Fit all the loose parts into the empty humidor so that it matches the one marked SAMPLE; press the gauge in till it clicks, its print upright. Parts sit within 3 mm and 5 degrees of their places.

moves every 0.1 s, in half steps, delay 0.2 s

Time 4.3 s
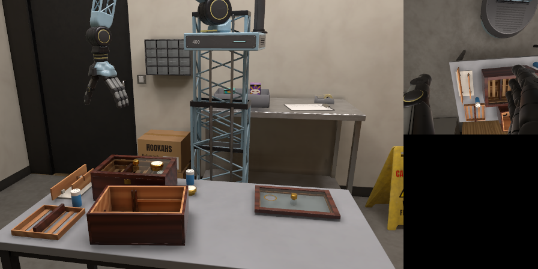C516 R391564605499600500596500472152t500408676i530590678m500590678r470590678e423387633

hold
B505500498
B518500494
B533500489
B545499485
B550499482
B548499484
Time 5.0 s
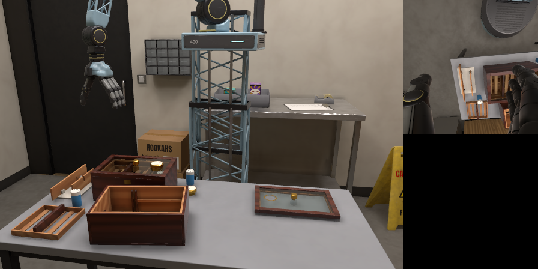C516 R386564599499600499595500470152t500408676i530590678m500590678r470590678e420387628

B540500487
B527500492
hold
hold
hold
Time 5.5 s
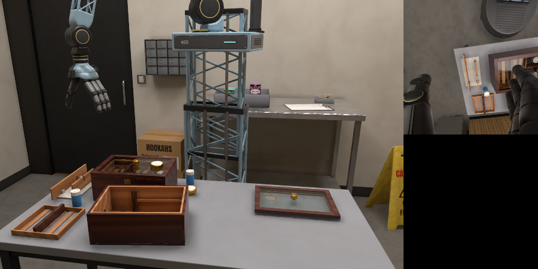C516 R376564586500600500594500465152t500408676i530590678m500590678r470590678e411387612

hold
hold
hold
hold
R510504498t500502500i500498500m500498500r500498500
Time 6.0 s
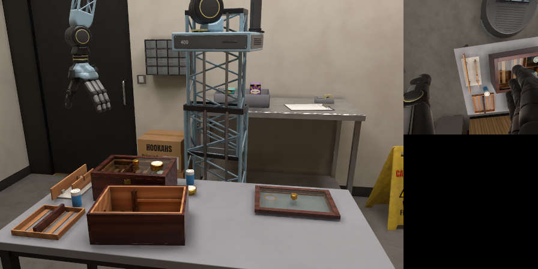C516 R376564586499600500594500465152t500408676i530590678m500590678r470590678e410387612

R521510493501502502500t500506500i500494500m500494500r500494500
R537516490501506502500t500509500i500491500m500491500r500491500
R549522487501506502500t500510500i500490500m500490500r500490500
R560528486502506504500t500510499i500490499m500490499r500490499
R570532484502508504500t500508499i500490499m500490499r500490499
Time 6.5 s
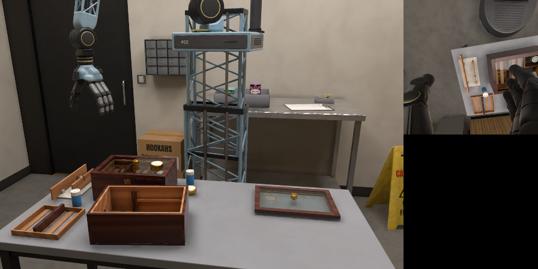C516 R382567585499600500593501462144t500415676i530582679m500582679r470582679e411387608

R575534482502510504500t500507500i500490500m500490500r500490500
R578534483503510503500t500506500i500490500m500490500r500490500
R576534483503508503500t500507500i500489500m500489500r500489500
R575536482502508504500t500508500i500488500m500488500r500488500
R575536482502510504500t500508499i500488500m500488500r500488500
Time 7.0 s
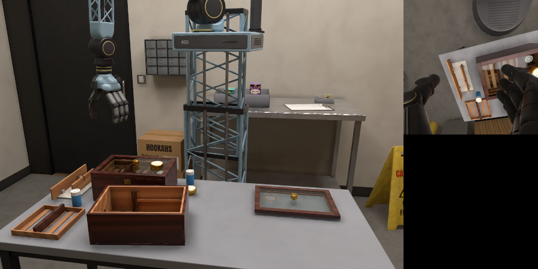C516 R401576581496600501589504455117t500426676i530567678m500567678r470567678e418391587

R576534483504510505500t500508499i500488500m500488500r500488500
R576536483504508505500t500509500i500488500m500488500r500488500
R577536481502508504500t500509500i500488500m500488500r500488500e546542418
R575534482502508504500t500510500i500488500m500488500r500488500e546542427
R574534480503508503500t500511500i500489500m500489500r500489500
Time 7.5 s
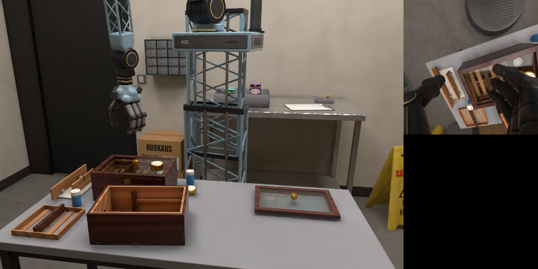C516 R421586576492600504585509448089t500437676i530549678m500549678r470549678e430401561

R575536477503508503500t500511500i500495500m500495500r500495500
R574536474502510504500t500511500i500496500m500496500r500496500
R571536473502510504500t500511500
R569534469502508504500t500507500i500499500m500499500r500499500
R570534466503508503500t500506499i500496499m500496499r500496499
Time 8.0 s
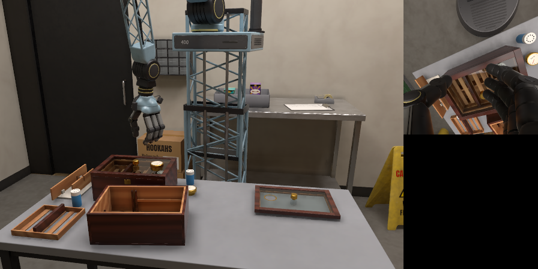C516 R441595570490599507579512440063t500452676i530538678m500538678r470538678e444413542

R572534470503508503500t500501500i500499500m500499500r500499500
R571534477501508502500t500503500
R570532486501508502500t500505500i500499500m500499500r500499500e562538463
R573532496503508503500t500512498i500495499m500495499r500495499e563540465
R578532502503508503500t500502500i500501500m500501500r500501500e567542468
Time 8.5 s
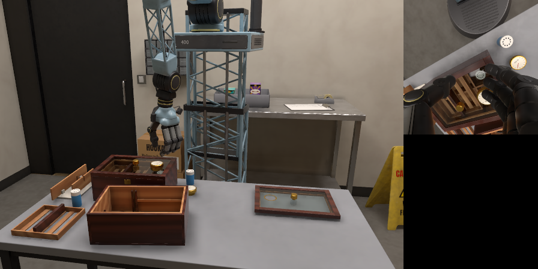C516 R460605563488599510574515435054t500458676i530536678m500536678r470536678e465424527

R575534506501508502500e566544470
R567534507501506502500e561546475
R556532508501504502500e548544481
R546532506502504499500e537540485
R531526501e522528490
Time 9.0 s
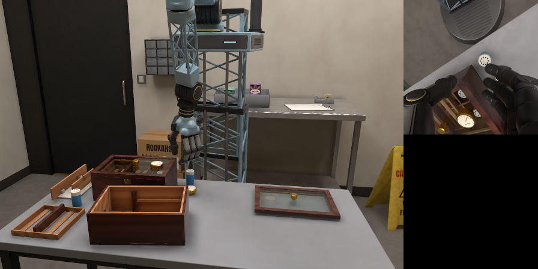C516 R478613564486598512569518430051t500462676i530536678m500536678r470536678e483435518

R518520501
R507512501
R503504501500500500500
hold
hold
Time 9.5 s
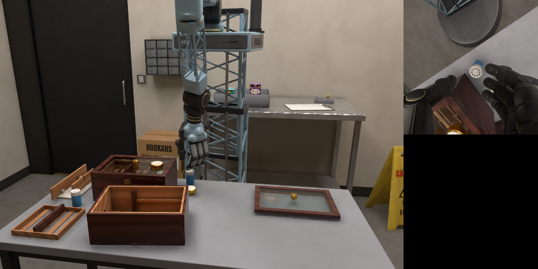C516 R486619564487598514568519429052t500461676i530536678m500536678r470536678e490443516

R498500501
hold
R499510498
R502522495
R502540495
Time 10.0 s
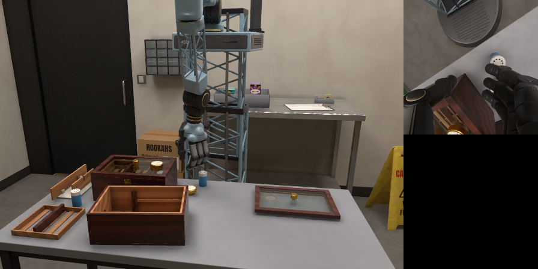C516 R486619564487598514568519429052t500461676i530536678m500536678r470536678e490443516

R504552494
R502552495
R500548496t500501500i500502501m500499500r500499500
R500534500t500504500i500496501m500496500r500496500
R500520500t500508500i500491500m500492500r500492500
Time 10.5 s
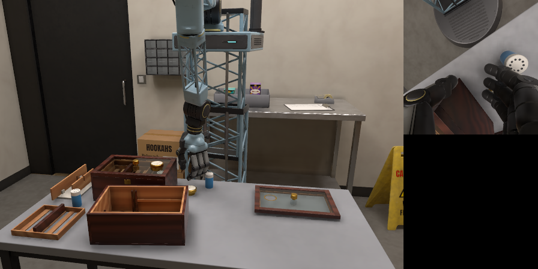C516 R486631563487598514568519429052t500461676i530535678m500536678r470536678e491453514

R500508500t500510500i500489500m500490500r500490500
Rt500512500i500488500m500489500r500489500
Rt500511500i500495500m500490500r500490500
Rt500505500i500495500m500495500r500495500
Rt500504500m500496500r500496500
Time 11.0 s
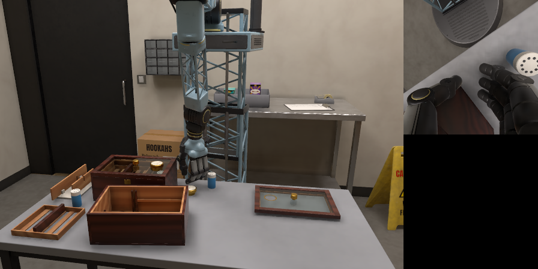C516 R486635563487598514568519429033t500471676i530525678m500527678r470527678e491459514

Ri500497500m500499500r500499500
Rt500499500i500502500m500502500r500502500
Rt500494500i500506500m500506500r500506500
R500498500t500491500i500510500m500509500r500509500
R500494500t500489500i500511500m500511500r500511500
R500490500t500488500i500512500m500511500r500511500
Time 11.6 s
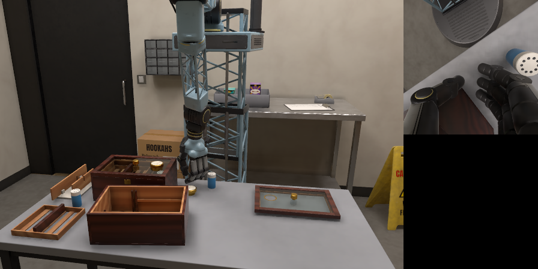C516 R486635563487598514568519429026t500474676i530523678m500524678r470524678e491458514

R501476502i500508500
R501460502t500495500e495460504
R500444500
R498436501
R500442500
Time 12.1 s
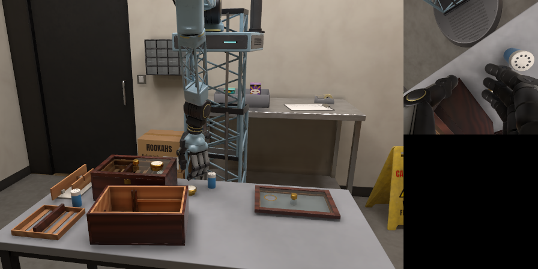C516 R487628563487598513568519429051t500462676i530536678m500536678r470536678e491453514

R500458500
R500478500
hold
hold
R514500496
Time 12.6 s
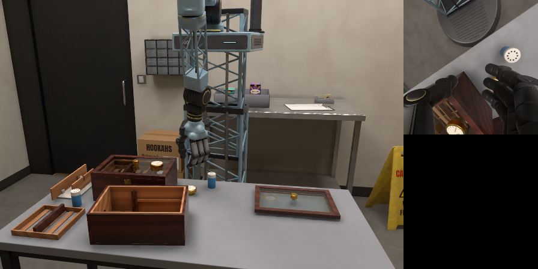C516 R487617563487598513568519429051t500462676i530536678m500536678r470536678e492440516

R528500490
R547500483
R559500480
R564500478e574494500
R564502478500502500500e575494501
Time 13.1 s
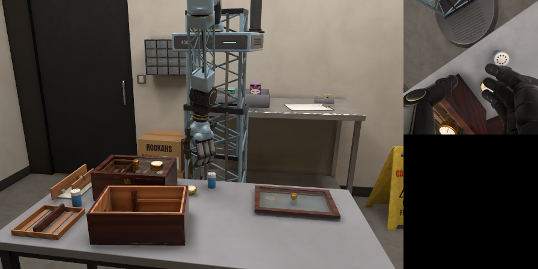C516 R494617560487598514568519429051t500462676i530536678m500536678r470536678e499439516

R554514483e564508500
R539530485e545526497
R521550493e521550493
R506562495e500562489
R500560500e491564491
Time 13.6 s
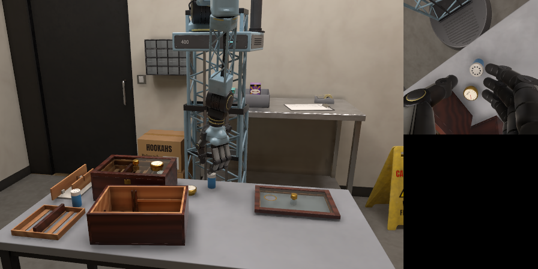C516 R508621555487598514567519428051t500462676i530536678m500536678r470536678e517441516

R498550501t500502500i500498500m500498500r500498500e490554493
R499534503t500505500i500495500m500495500r500495500e491534495
R500520500t500509500i500491500m500492500r500492500e490522498
Rt500511500i500489500m500490500r500490500e491512500
R500502500t500512500i500488500m500489500r500489500
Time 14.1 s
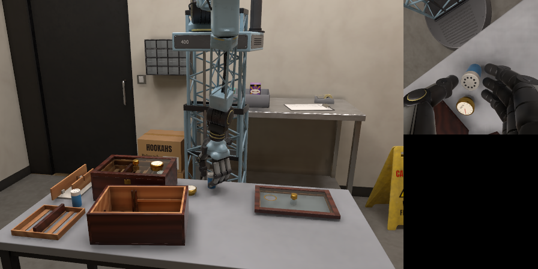C516 R508635555487598514567519428046t500464676i530534678m500534678r470534678e518455514

Rt500502500i500499500m500499500r500499500
Rt500504498i500498499m500498499r500498499
Rt500506498i500499499m500497499r500498499
hold
R500498500m500496499
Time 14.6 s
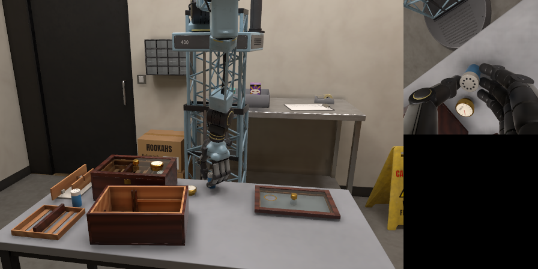C516 R508635555487598514567519428030t500473675i530524678m500526678r470525678e517456513

R500488500i500498500m500494499r500498500
R500474500t500504499i500498500
R500450500i500498500m500494499r500498500
R500430500t500504499i500497499
R497410499t500505499r500498500
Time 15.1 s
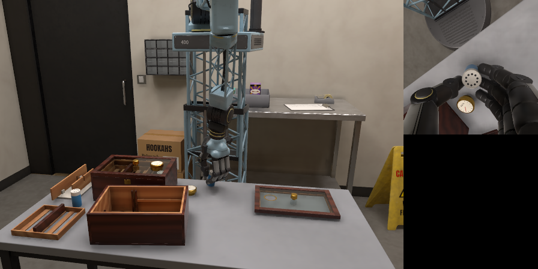C516 R508631555487598514567519428024t500477675i530522677m500524678r470522677e517454514

R491404495
R477414484i500497500m500495499
R461434472r500499500
R443458456t500505499m500494499
R426476443i500496499r500499500
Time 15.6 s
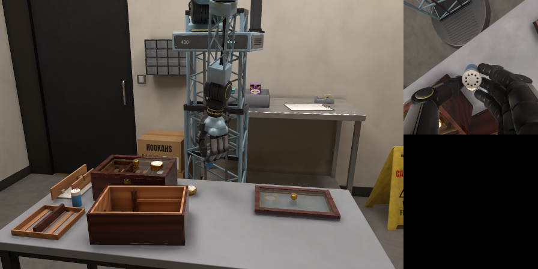C516 R505609553487598513567518428023t500478675i530522678m500524678r470520677e518430518

R416486435
R412490432
R412492432t500503499i500497499
R411492433
R410492431
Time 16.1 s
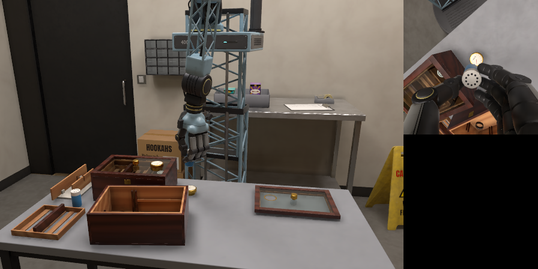C516 R485603537487598514567519428022t500478675i530521678m500523678r470519677e509421521

R412492430e475506498
R412492432
R412492432
R411490433
R411492433498500501500
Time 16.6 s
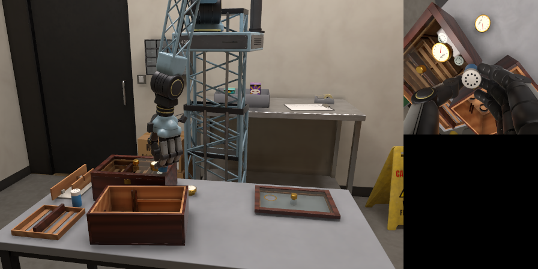C516 R461601518487598514567519428022t500477675i530521678m500523678r470519677e500421520

R413496434
R419504436
R429522444e469548490
R441544456
R457562467t500505499i500496499
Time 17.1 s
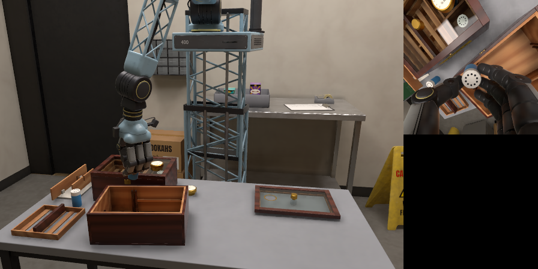C516 R438600500487598514567519428022t500477675i530521678m500523678r470519677e490427519

R470570476t500506499r500499500
R480562485t500506498m500494498
R490546492i500496499
R497524497t500506498i500495499r500499500
Rt500505499i500496499
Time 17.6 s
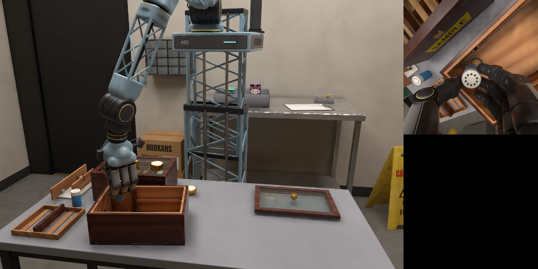C516 R428616492487598514567519428022t500478676i530521678m500523678r470518677e483446516

R500498500498500501500t500504499r500501500
Rm500495499
hold
hold
R505504496500500496500
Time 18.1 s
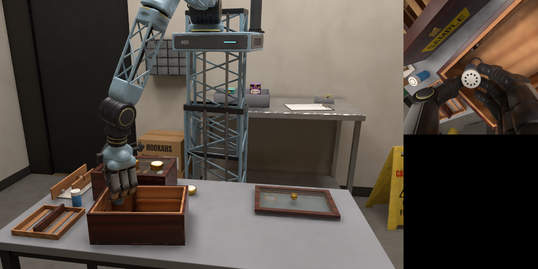C516 R428618492486598513567519428022t500477676i530521678m500523678r470518677e482449516

R510508489498502490500
R515514480497502484500
R519518474495502480500
R519522474495504480500e450520511
R518524477495504480500t500505498m500494498r500499500
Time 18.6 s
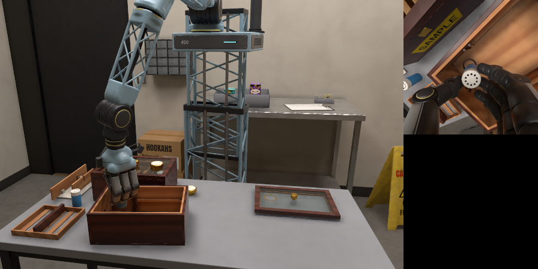C516 R431620489495599512568513427022t500477676i530521678m500523679r470519677e477449517

R512532484498502486500t500506498
R505536491i500495498
R502534499498500496500t500505498i500496498
R502524499t500504499i500496499m500495498
R500516500
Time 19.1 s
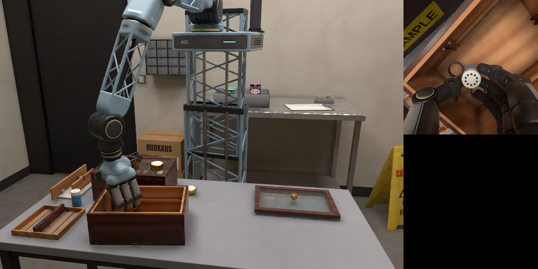C516 R434628485506599511567504426022t500477676i530520678m500522678r470518677e467458519

R499510498t500503499i500498499m500496499
Rt500501500i500499500m500499500
R501502502t500500499i500501500m500501500
Rt500499500r500501500
Ri500501500m500501500r500502500
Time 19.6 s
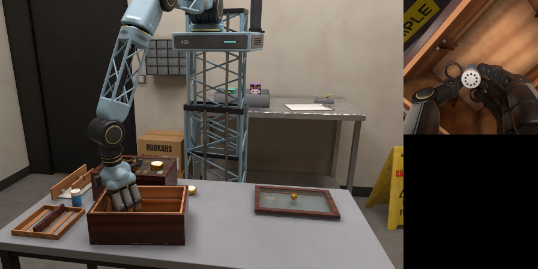C516 R434632484507599510567503426023t500477676i530521678m500523678r470518677e465462519

Rt500499500i500501500m500501500
Rt500497500i500503499m500503500r500504500
Rt500492500i500508500m500507500r500508501
Rt500489500i500511500m500509500r500512501
Rt500488500i500512501m500510500r500514501
Ri500508500
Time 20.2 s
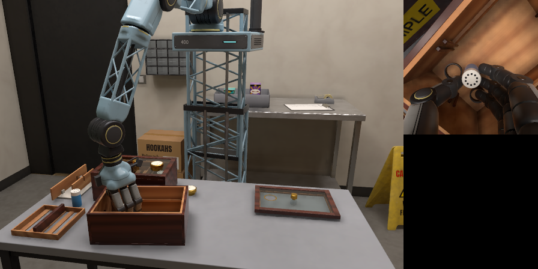C516 R434632485507599510567503426030t500473676i530525678m500526678r470522677e465461519

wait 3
Rr500501500
hold
hold
R506498504503498512500
R512496508504496523500
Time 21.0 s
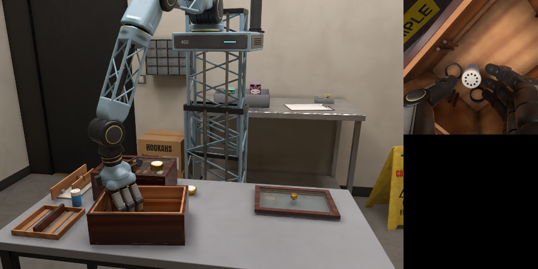C516 R434632485507599510567503426052t500461676i530536678m500536679r470536678e465461519

R520494506503494527500
R516492506505494526500
R506494504504496518500
hold
hold
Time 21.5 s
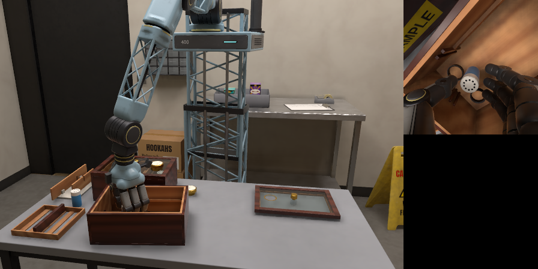C516 R437631486492599512568514428052t500461676i530536678m500536679r470536678e484461515

Rt500502500i500499500m500497500r500498500
Rt500505500i500495500m500494500r500494500
Rt500509500i500492500m500491500r500491500
Rt500511500i500489500m500489500r500489500
R500500500t500512500i500488500m500488500r500489500
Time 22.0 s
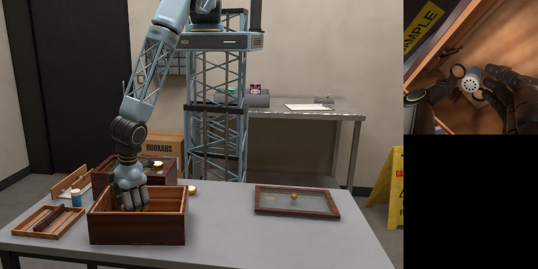C516 R437631486487598513568519429048t500463676i530535678m500534679r470535678e488461514

Rt500505500i500494500m500494499r500495500
Rt500499500i500495500m500499499r500495500
Rt500503499i500501500m500496499r500499500
Rt500507498i500499499m500494498r500498499
Rt500510497i500498499m500493498r500498499
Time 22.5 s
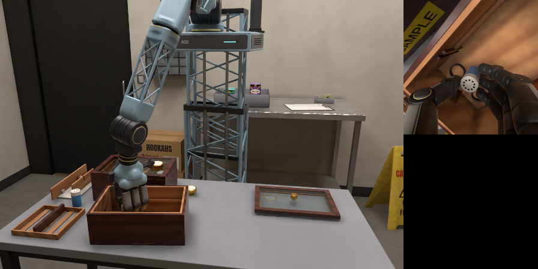C516 R437631486487598513568519429032t500471677i530523678m500526679r470523678e488461514

Rt500510497i500497499m500492498r500497499
hold
Rt500507498m500490498
hold
hold
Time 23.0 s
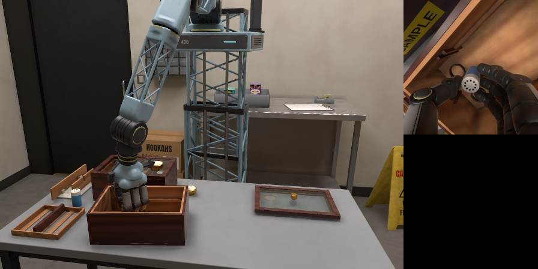C516 R437631486487598513568519429030t500474675i530520677m500527679r470519677e488461514

R501492502
R497482503
R491476509
R481476515
R471482524
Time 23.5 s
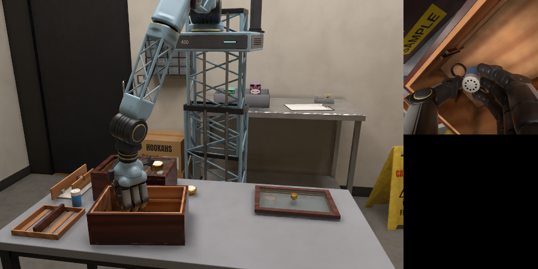C516 R437628487487598513568519429030t500474675i530520677m500527680r470519677e488459514

R467488530
R469492525e480490505
R478494519
Rm500488497
R497500503
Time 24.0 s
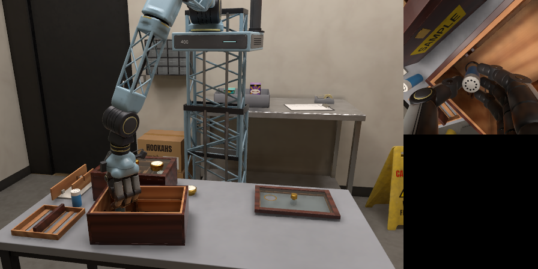C516 R429625493487598513568518429030t500474675i530520677m500527680r470519677e482454515

hold
hold
R501508497499500498500
R501516497498500496500
R500522500498500496500
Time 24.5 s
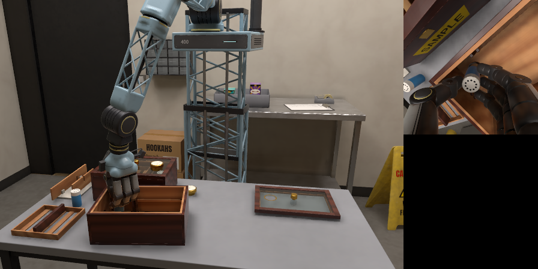C516 R429625494487598513568518429030t500474675i530520677m500527680r470519677e481454515

R500522500
R500518500
R498514501
R496508500
hold
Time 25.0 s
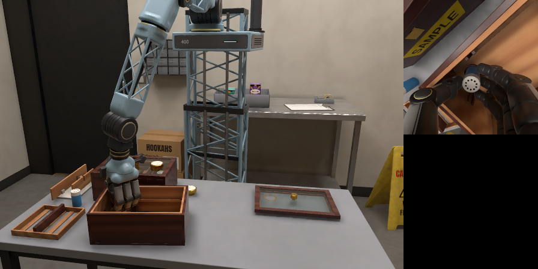C516 R430630493488599512568517429029t500475675i530520677m500527680r470519677e479458516

hold
R496496500
R496484500
R496468500
R496456502
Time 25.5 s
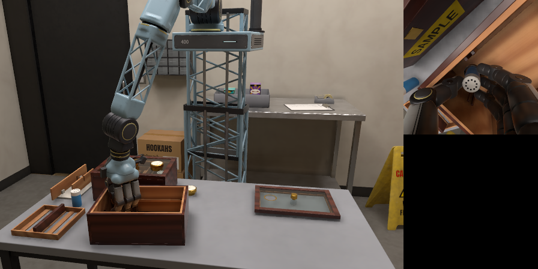C516 R430630493488598513568518429029t500475675i530520677m500527680r470519677e480458515

R499452503
R500456500
R500464500
R500476500t500505499m500487496
R500486500
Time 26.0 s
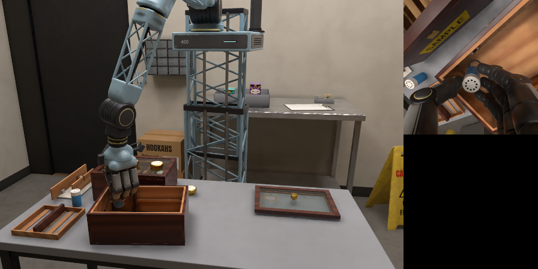C516 R429619493489599512568516429029t500475675i530520677m500527680r470519677e478448517

hold
hold
hold
R500508500
R500518500
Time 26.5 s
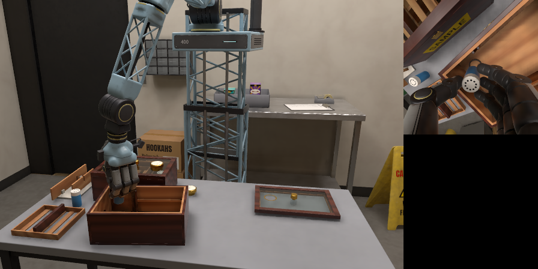C516 R429616493489599512568516429030t500474676i530520677m500527680r470519677e479445517

R500532500
R500540500e498542495
R500542500e498540496
R500538500e498538496
R499530498
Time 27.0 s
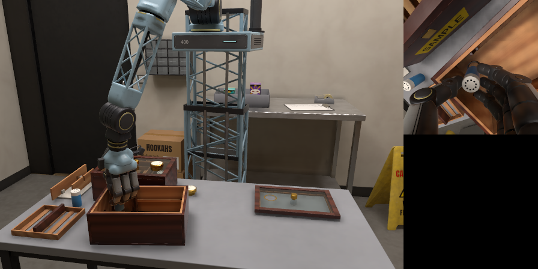C516 R429624493489599512568517429030t500474676i530520677m500527680r470519677e478451516

R501522502
R498516501
R498512501499500498500
R496508500
hold
